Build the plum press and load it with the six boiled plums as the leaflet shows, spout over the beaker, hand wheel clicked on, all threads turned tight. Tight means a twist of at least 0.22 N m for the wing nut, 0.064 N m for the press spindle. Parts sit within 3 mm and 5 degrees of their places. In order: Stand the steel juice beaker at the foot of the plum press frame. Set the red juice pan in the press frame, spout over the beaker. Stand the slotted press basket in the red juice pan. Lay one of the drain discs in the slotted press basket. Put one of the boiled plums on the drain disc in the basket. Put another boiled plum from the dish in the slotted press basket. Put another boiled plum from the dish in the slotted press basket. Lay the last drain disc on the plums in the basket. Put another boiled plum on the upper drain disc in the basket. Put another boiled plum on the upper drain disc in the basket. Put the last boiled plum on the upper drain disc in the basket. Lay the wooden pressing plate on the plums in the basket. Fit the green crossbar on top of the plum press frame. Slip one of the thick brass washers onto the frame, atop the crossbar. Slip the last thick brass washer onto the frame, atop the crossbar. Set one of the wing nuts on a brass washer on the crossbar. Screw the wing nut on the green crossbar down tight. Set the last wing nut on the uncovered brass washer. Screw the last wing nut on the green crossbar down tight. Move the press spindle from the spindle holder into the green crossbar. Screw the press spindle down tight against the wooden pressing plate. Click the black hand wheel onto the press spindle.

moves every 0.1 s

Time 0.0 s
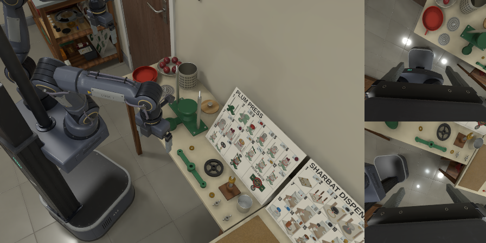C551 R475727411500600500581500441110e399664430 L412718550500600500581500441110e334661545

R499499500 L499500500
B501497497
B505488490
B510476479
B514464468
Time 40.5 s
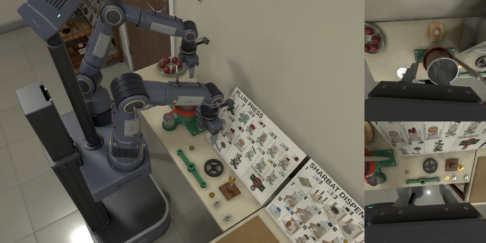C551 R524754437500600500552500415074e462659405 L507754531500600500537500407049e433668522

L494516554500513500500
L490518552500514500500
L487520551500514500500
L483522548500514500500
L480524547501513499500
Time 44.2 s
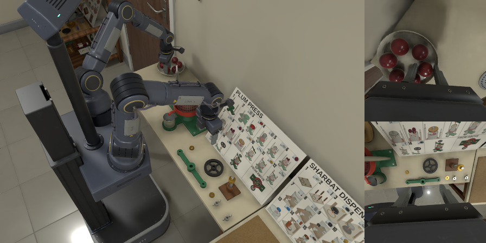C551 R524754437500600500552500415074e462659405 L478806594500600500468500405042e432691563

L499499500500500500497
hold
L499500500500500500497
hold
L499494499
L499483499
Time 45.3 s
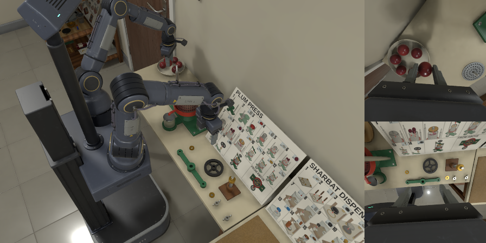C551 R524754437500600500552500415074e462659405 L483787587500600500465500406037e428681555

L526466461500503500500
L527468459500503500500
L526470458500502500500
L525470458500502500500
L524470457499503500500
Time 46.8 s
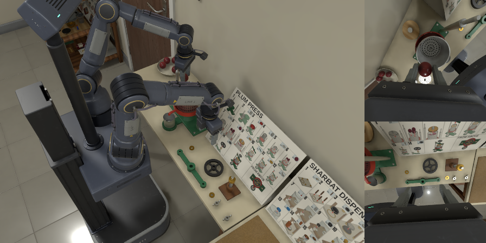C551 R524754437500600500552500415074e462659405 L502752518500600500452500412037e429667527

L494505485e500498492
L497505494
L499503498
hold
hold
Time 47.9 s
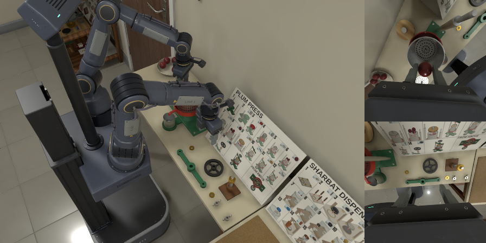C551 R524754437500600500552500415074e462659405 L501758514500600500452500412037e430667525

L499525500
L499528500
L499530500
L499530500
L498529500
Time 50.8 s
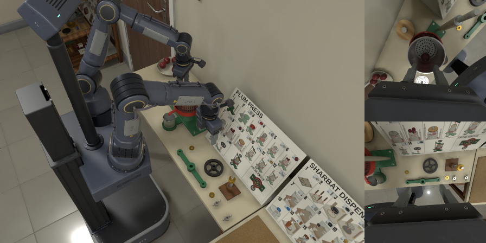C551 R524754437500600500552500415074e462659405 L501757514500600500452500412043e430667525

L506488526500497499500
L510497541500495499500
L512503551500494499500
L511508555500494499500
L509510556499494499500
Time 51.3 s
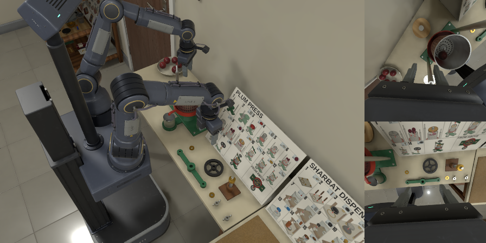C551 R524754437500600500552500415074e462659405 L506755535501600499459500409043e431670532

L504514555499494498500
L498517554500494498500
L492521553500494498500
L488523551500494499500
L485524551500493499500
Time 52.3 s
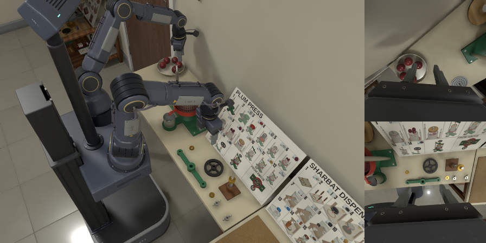C551 R524754437500600500552500415074e462659405 L497778589506600498481499402043e433684554

L482525548501494498500
L483526546501494498500
L484526544500494499500
L486525538500495499500
L489521527500496499500
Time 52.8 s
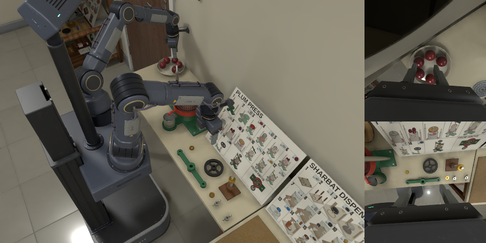C551 R524754437500600500552500415074e462659405 L489792612508600499490499400043e433696566

L493515516501497499500
L497508507
L498505502
hold
hold
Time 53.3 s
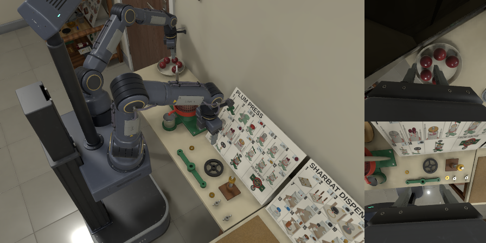C551 R524754437500600500552500415074e462659405 L487797616509600500493500400043e433700569

hold
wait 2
L500505499500500500506
L500511498
L500517498
L500519499
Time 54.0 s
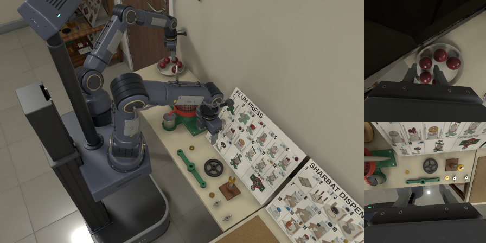C551 R524754437500600500552500415074e462659405 L487801616509600500493500400050e434702569

L499516499
L499509499
L499504499
hold
hold
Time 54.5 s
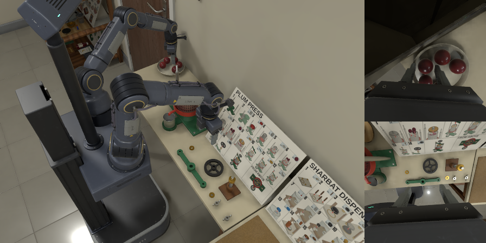C551 R524754437500600500552500415074e462659405 L487806616509600500493500400049e435705570

hold
L499499499500500500497
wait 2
L500499500500500499496
hold
L499499499500500500497
L499499499
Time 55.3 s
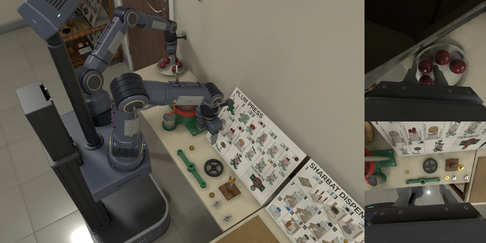C551 R524754437500600500552500415074e462659405 L487806616509600499493500400042e434705570

L499499499500500500497
hold
L499499500500500500497
hold
hold
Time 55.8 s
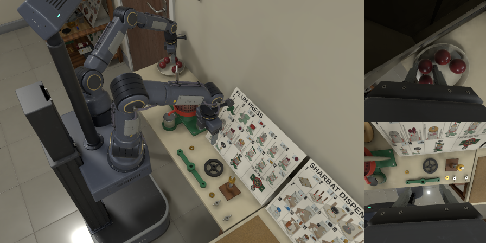C551 R524754437500600500552500415074e462659405 L487806616509600499493500400038e434705570

L500494499
L499484499
L500470497500498500500
L501458494500495501500
L504452487500494501500
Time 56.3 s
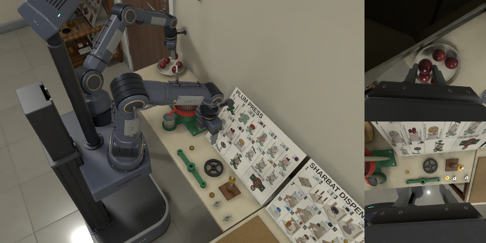C551 R524754437500600500552500415074e462659405 L488795615508600500496500400038e433698568

L506453478500493501500
L510458468500492501500
L513465460500492501500
L514472455500492501500
L514478453499493501500
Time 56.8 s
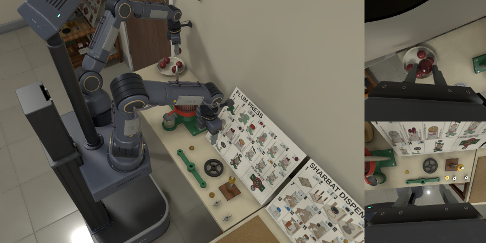C551 R524754437500600500552500415074e462659405 L493776599507600501510500400038e431684556

L515481451499493501500e506482472
L514482451499493501500e506484472
L514481451500492501500e504485474
L512480451500492502500
L511480450499493501500
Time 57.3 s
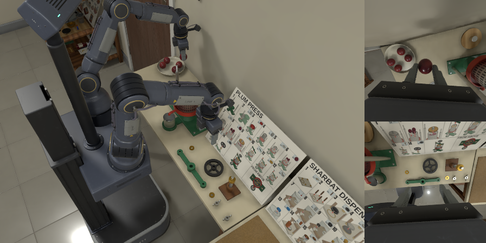C551 R524754437500600500552500415074e462659405 L501766573505600502523501403038e433675542

L510481450499493501500
L509482449499492501500
L509483448499492501500
L508484449499493501500
L508485449499493501500
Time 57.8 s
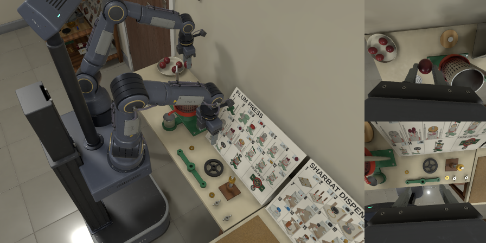C551 R524754437500600500552500415074e462659405 L506758549503600501535500406038e433670530

L508486448499492501500
L508487448500492501500
L507490450500493501500
L506494454499494501500
L505499464499495501500
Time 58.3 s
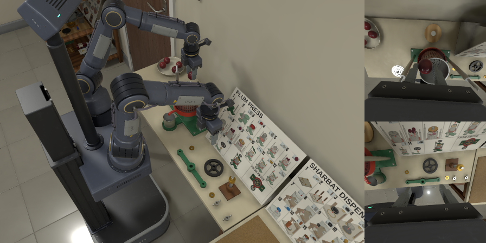C551 R524754437500600500552500415074e462659405 L510752521501600501548500413038e435668518

L503503477499497500500
L501505488499498500500
L499504496
L499503499
hold
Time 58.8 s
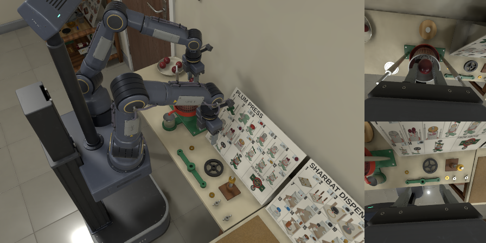C551 R524754437500600500552500415074e462659405 L511754514500600500552500414038e437669516

hold
hold
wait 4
L498503501
L498509502
L499515501
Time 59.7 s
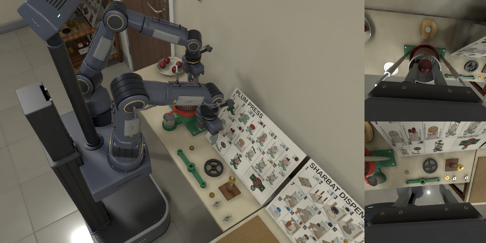C551 R524754437500600500552500415074e462659405 L511756514500600500552500414038e438669516

L499520500
L499525500
L499528500
L499530500
L499530500
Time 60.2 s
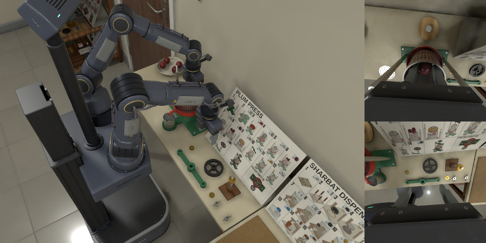C551 R524754437500600500552500415074e462659405 L512769514500600500552500414038e442672516

L498528501
L499525500
L499519500
L499513500
L499507500
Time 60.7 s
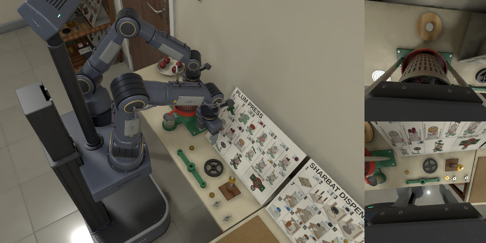C551 R524754437500600500552500415074e462659405 L511781514500600500552500414038e447676516

L499504501
hold
hold
L499500500
hold
L499500500500500500505
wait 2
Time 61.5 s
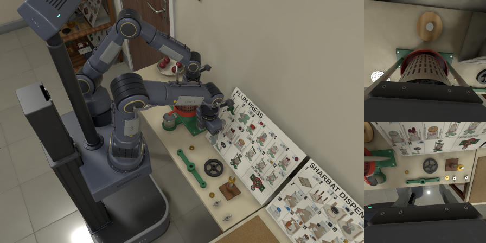C551 R524754437500600500552500415074e462659405 L511782514500600500552500414041e448677516

hold
L499498500
L499489501
L499478501
L499468500
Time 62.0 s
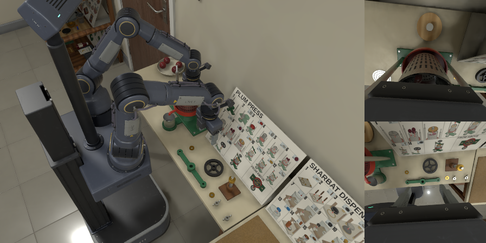C551 R524754437500600500552500415074e462659405 L511778515500600500552500414043e446675516

L499463500
L499461500
L499462500
L498466500500499500500
L498471502
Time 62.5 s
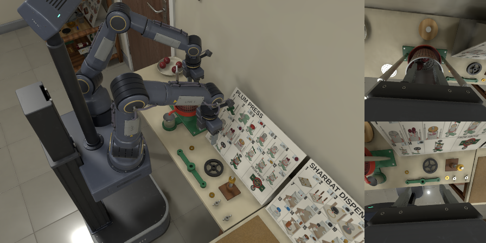C551 R524754437500600500552500415074e462659405 L511760514500600500552500415043e439670516

L497479510500496500500
L496488521500493500500
L493498535500489500500
L492505546500486500500
L491510552500484500500
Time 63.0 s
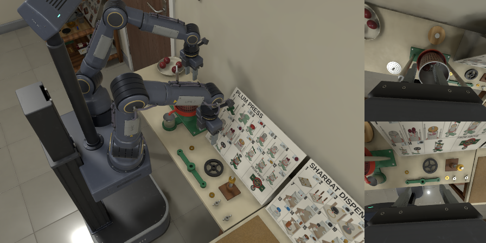C551 R524754437500600500552500415074e462659405 L509755528500600500564500423043e436669520

L490513554500483500500
L488516552500483500500
L486519552500483500500
L484522549500483500500
L483523547501484500500
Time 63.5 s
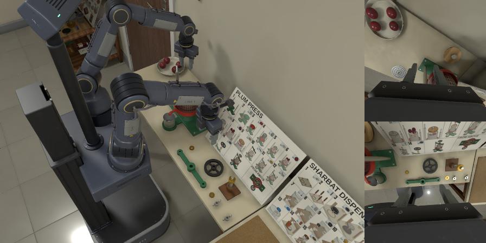C551 R524754437500600500552500415074e462659405 L504764554500600499584500446043e437672530

L483524547501484500500
L483524548500483500500
L483525547500483499500
L482526546500483499500e509516518
L483527545501483500500e510519519
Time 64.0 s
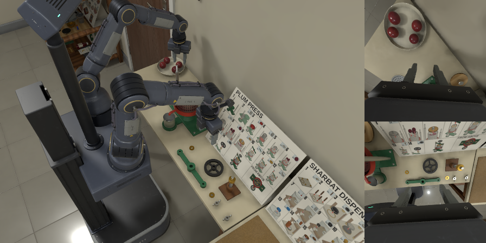C551 R524754437500600500552500415074e462659405 L495778579500600500596499473043e440678540

L484529543501484500500e510522522
L486532537500485500500e510523522
L488532529500486500500
L493526517500490499500
L496518508501494499500
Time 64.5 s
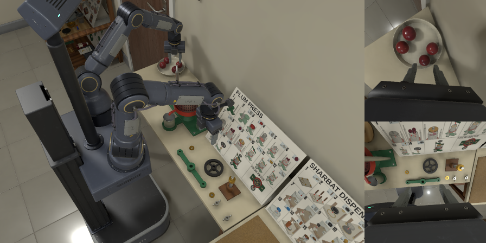C551 R524754437500600500552500415074e462659405 L489793596500600499600500498043e444689550

L498510502501497500500
L499506500500498500500
hold
hold
hold
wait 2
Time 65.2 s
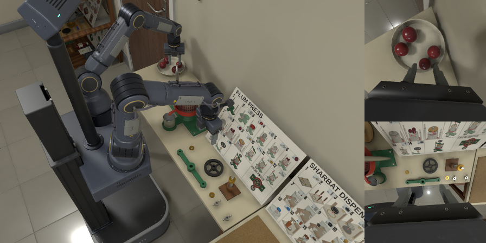C551 R524754437500600500552500415074e462659405 L489797597500600500600500502043e445691550

L500499499
hold
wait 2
L499506499500500500506
L499512498
L499518498
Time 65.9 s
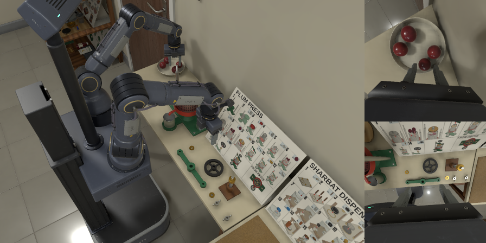C551 R524754437500600500552500415074e462659405 L489799596500600500600500502043e446692551

L500519499
L500516500
L499509500
L499503500
L499501499
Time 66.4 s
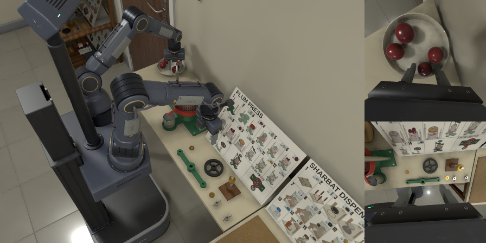C551 R524754437500600500552500415074e462659405 L489806596500600500600500502049e448696552

hold
hold
L499499500
hold
hold
L499499500500499500497
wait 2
L499499499500501500496
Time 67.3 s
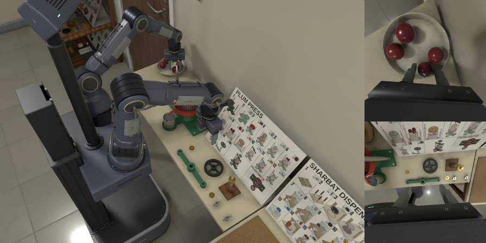C551 R524754437500600500552500415074e462659405 L489806596500600500600500503046e448696552

hold
L499499500501500500497
L500500500
L500500500500500500497
hold
